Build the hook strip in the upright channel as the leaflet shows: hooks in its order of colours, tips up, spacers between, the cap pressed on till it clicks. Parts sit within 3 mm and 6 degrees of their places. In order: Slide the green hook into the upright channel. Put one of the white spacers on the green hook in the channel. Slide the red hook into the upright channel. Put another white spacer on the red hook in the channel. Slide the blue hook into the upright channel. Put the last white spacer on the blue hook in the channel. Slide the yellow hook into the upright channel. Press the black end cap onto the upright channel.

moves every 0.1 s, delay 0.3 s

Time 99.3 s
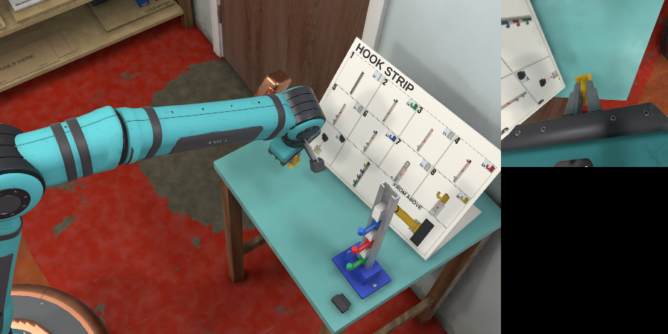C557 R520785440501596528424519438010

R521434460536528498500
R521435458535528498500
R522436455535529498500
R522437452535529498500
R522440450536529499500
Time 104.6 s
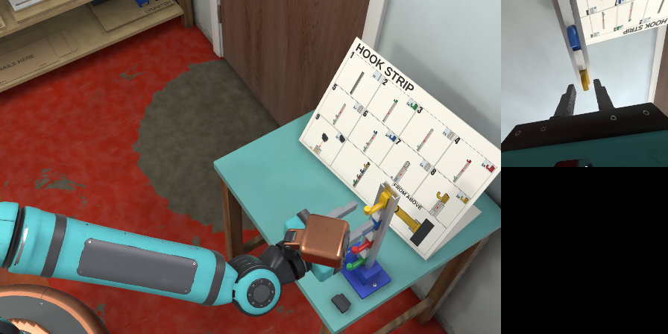C557 R545733375583499555445499583034

R497528497523500540500
R498528497522502540500
R498528496521505541500
R498529496520507541500
R498528496519510541500
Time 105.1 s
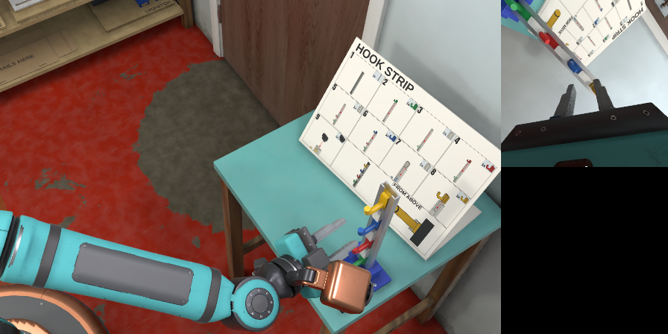C557 R540744371575519563455444570034

R498528495517512541500
R498528495516514541528
R499528495514516540500
R499528495513518540500
R499527495512520539500
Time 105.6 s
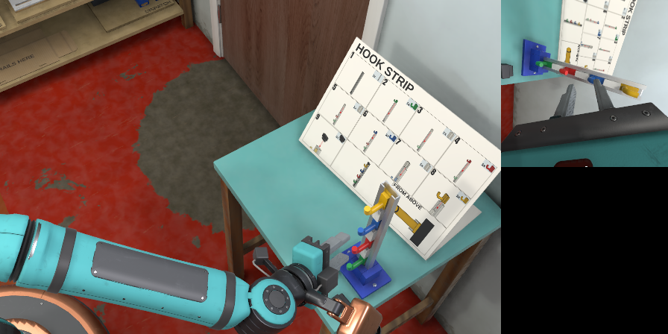C557 R540755370564541565504414550034

R499527494511522539500
R499527494509524538500
R500527494507526537500
R500526494506528536500
R500527494504530535500
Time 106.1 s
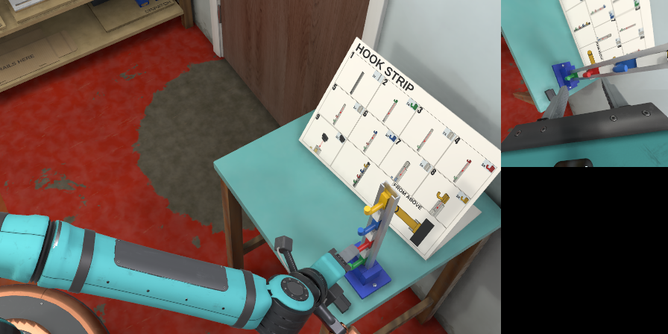C557 R540767368551561561561425524062

R500526494503532533500
R500526494501533532500
R500527494499534530500
R500526493496535528500
R500527493493537526500
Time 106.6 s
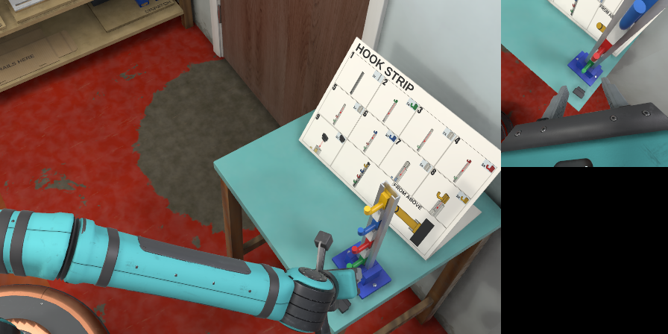C557 R540777366538577551591461491062

R500527493490537523500
R500524494488534519500
R500521495488529515500
R500515496490521510500
R500511497493514506500
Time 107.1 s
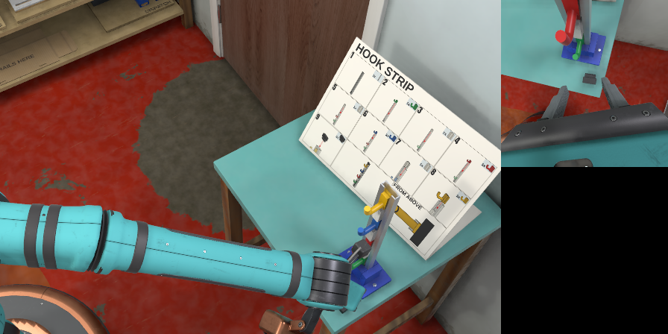C557 R540789363523593529581499442062

R500506498496508502500
hold
hold
R499499500500500500500
hold
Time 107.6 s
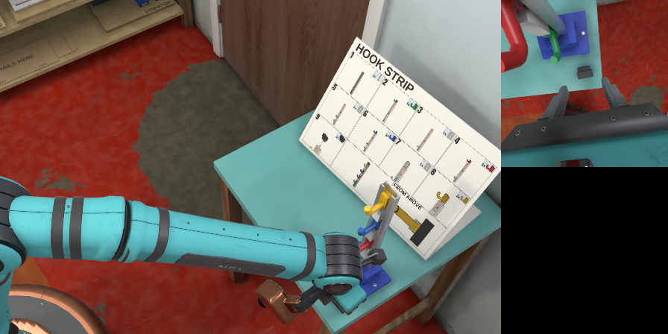C557 R541795361514598511560500420062

hold
hold
R499504500
R500510501
R501520502500499500500
R502527502
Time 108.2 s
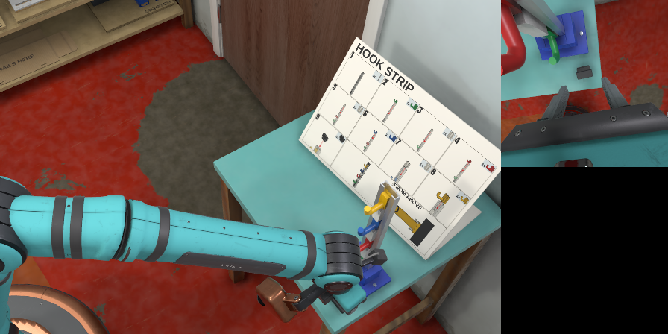C557 R541795361514598510559500419062

R502531502
R502530502
R502525502
R502517502
R501510501
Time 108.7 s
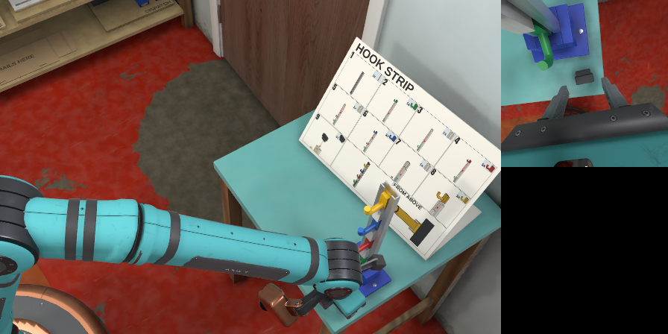C557 R542804362514598510560500420062

hold
hold
R499500500500500500460
R499500500500500500460
R499500500500500500460
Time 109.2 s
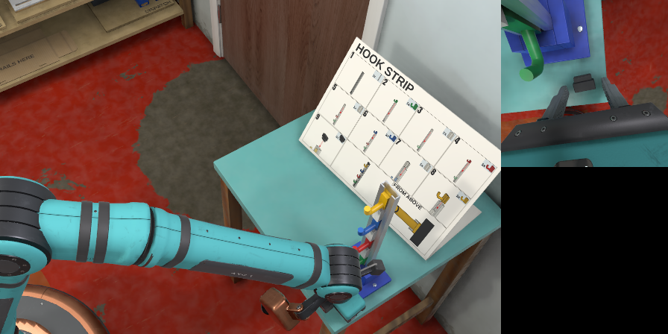C557 R543810363514598510560500420062

R499500500500500500490
R499500500500500500490
R499500500500500500490
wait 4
R499494500
R498487500501499499500
R497472501504496498500
R495459503509491496500
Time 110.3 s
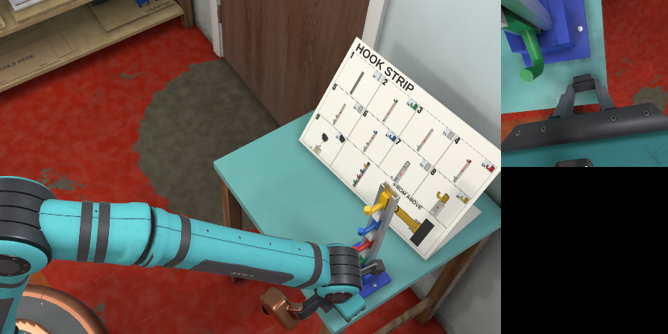C557 R543810363514598510560500420037

R493448507513482492500
R490442510516473487500
R489444513515466482500
R489448514512463478500
R490453514507462476500
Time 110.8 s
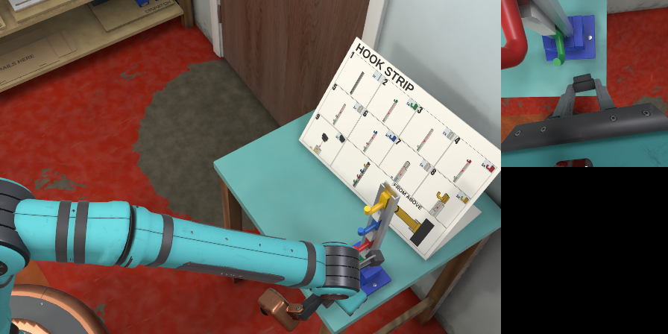C557 R541796364517596522570504428037

R491457515504463474500
R492459516501464472500
R493461516500465471500
R494461516498466469500
R495461516497467468500
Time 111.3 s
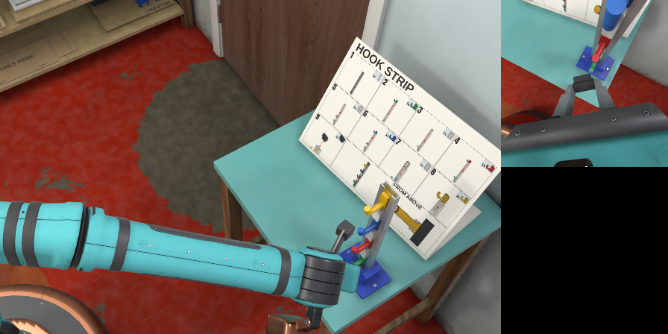C557 R538776370527585546595484473037

R495461516496468467500
R497462516495470466500
R498461515494472464500
R499461515493474463500
R500461514492476462500
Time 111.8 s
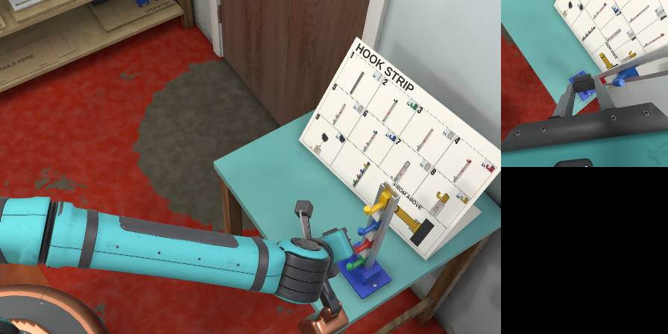C557 R536760377537572558581444518037

R501461513491477461500
R503462511490479460500
R504462510489481460500
R506462509487483459500
R507462507486486459500
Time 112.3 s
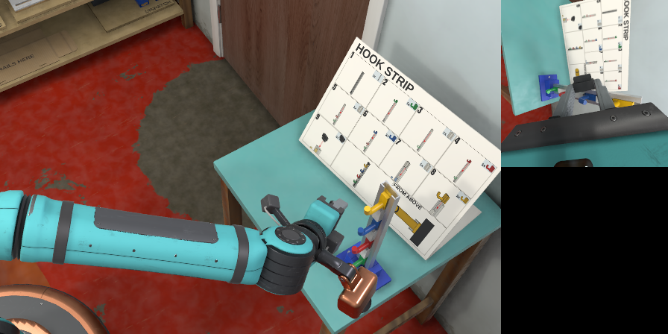C557 R536744383548557567531418549037

R510464503484489459500
R512465500482491459500
R516466496480494459500
R519468493478497460500
R523471490476501461500
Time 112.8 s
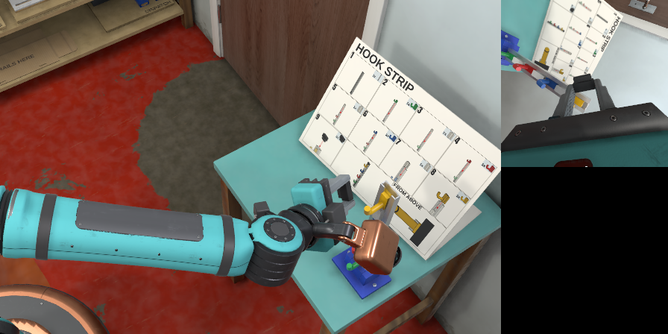C557 R540729386561540569472430565037

R526476489476503463500
R528485491478504469500
R527494494481505476500
R522503499487504485500
R515508503
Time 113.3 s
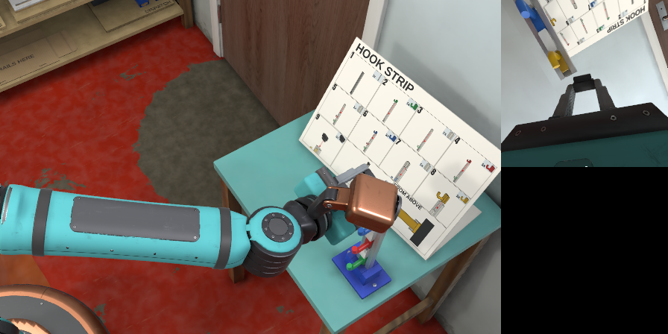C557 R548718383575524561445473579037

R508508504
hold
hold
hold
hold
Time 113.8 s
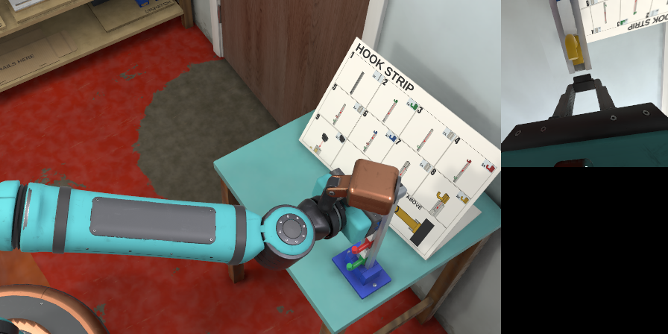C557 R557718383582517554445500584037

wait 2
R499501499
R499502499500501500500
R499504499
R498506500
R498507500500501500500
R499507500
R499505500
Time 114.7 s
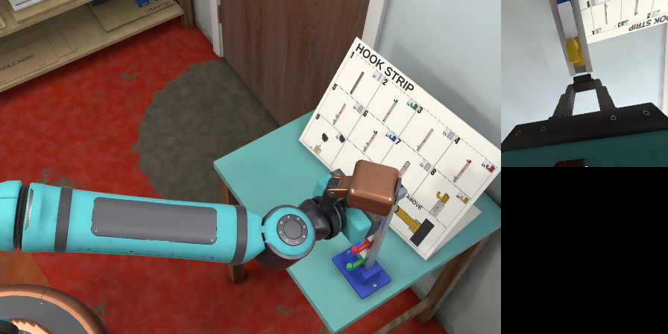C557 R557719383583518553446500584037

R499505500
R498504500
R498504499
R498503499
R499504499
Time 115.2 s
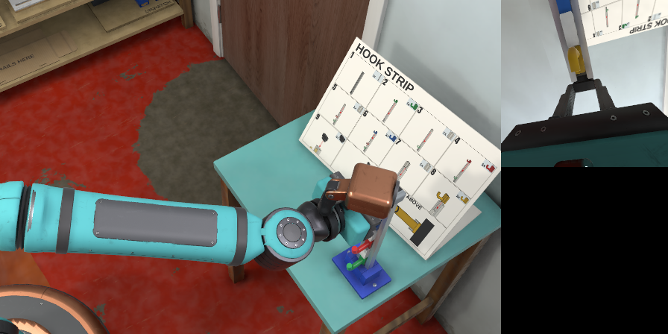C557 R557721383583518553447500585037

R499505500
R499506500
R499507500
R499508500
R500508500
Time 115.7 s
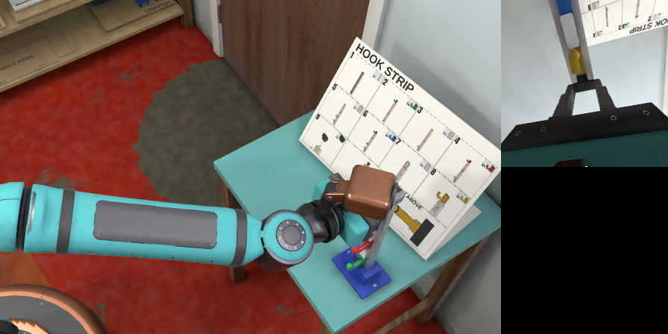C557 R557722383583517553446500584037

R500509500
R499500500
hold
hold
R499500500500500500500
hold
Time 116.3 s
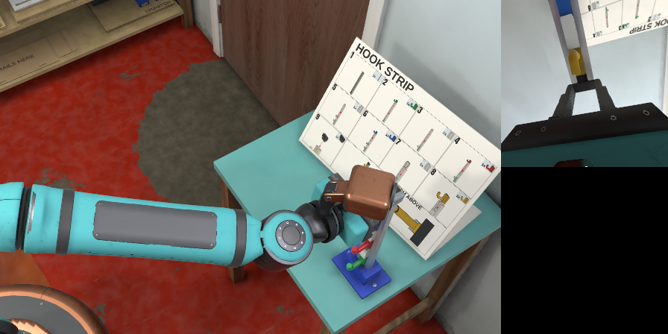C557 R557722383583517553447500584037

hold
R499500499500500500523
hold
R499499499
hold
R498499500
hold
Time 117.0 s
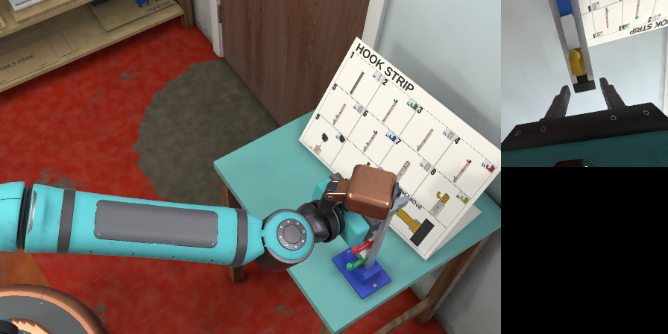C557 R557722383583517553447500584060

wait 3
R493499496
R487497492500500500520
R474490484
R465483478
R460473475
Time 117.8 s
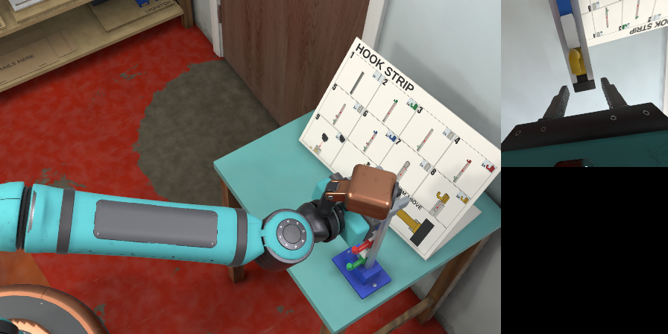C557 R557722383583518553447500584060

R461467476
R469470482
R478477487
R488487493
hold
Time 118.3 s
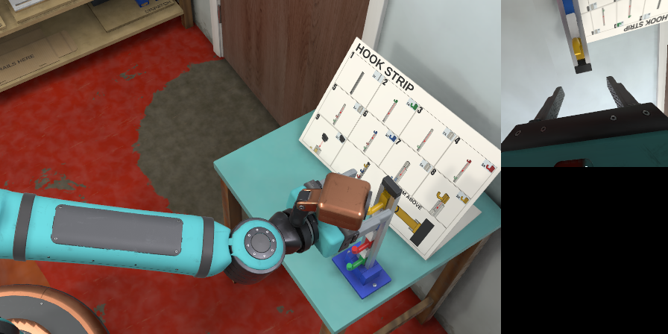C557 R544714375583517553446500584080

hold
hold
hold
hold
hold
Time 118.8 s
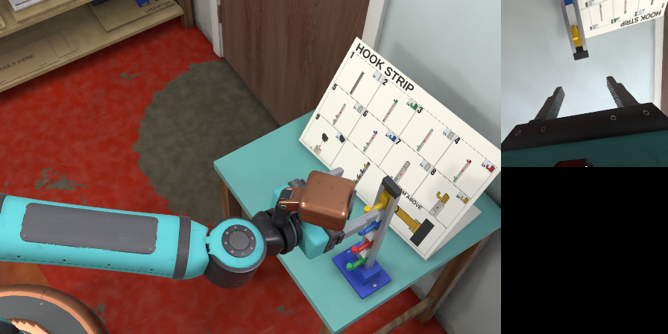C557 R539708371583518553447500585080

hold
hold
hold
hold
hold
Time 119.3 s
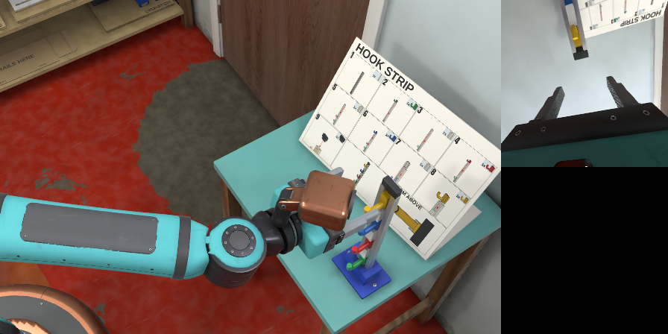C557 R539708371583518553447500585080

hold
hold
hold
hold
hold
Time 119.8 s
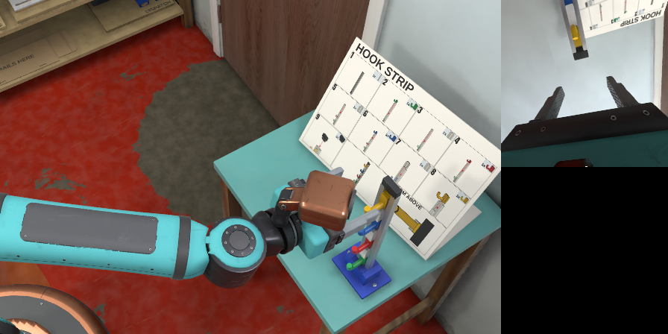C557 R539708372583518553447500585080

done
